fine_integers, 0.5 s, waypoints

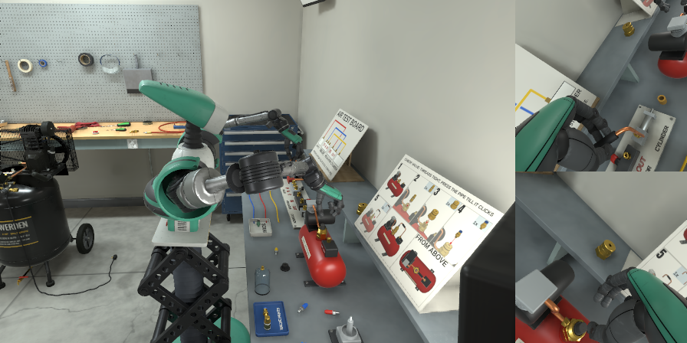R 501 -85 239, 0 0 -100, 98 18 0, 28, tips 15 25 125, 24 68 125, 7 69 125, -10 40 66, -21 39 60. L 443 351 302, 1 0 -100, -87 50 -1, 8, tips 16 -35 124, 24 -58 125, 6 -58 125, -10 -43 56, -22 -42 51. Base. Camera 184 -1119 818, 6 93 -37, 100 -6 0
50102,-8452,23901,-20156,-24064,26,2801,1501,2549,12468,2361,6838,12489,656,6860,12515,-981,4030,6579,-2147,3927,5964,44262,35082,30209,-15652,27144,-28,813,1558,-3456,12351,2412,-5765,12511,612,-5773,12502,-1010,-4305,5583,-2217,-4219,5064,0,0,0

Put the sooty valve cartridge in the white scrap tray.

48574,-9010,22516,-20118,-24053,133,2777,1496,2619,12420,2359,6853,12488,658,6854,12519,-984,4030,6578,-2124,3928,5977,44291,35091,30196,-15651,27138,-21,0,1703,-4662,11947,2257,-5108,12289,531,-5232,12306,-1020,-4321,5570,-2181,-4227,5071,-11,-2,-2
